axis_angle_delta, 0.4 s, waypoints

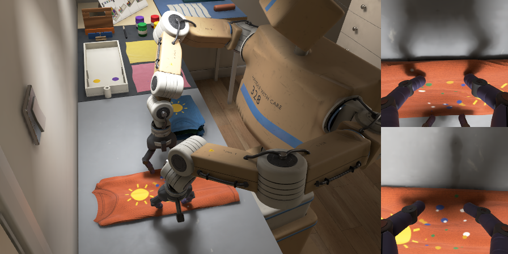R 427 -68 795, 2 10 -99, -99 17 0, 55, tips 0 -36 146, 0 35 147. L 451 73 795, -6 -34 -94, 99 -17 0, 55, tips 0 36 146, 0 -35 147. Base. Camera 664 611 1584, -33 -69 -65, -91 41 4

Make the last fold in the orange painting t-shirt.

right position: 0.0 0.0 -1.4; rotation: 0.17 -0.61 0.78 0.3; gripper: 5.5; thumb: 0.0 0.0 0.0; index: 0.0 0.0 0.0
left position: 0.0 0.0 -1.4; rotation: -0.07 -0.93 -0.35 0.2; gripper: 5.5; thumb: 0.0 0.0 0.0; index: 0.0 0.0 0.0
base: 0.0 0.0 0.0
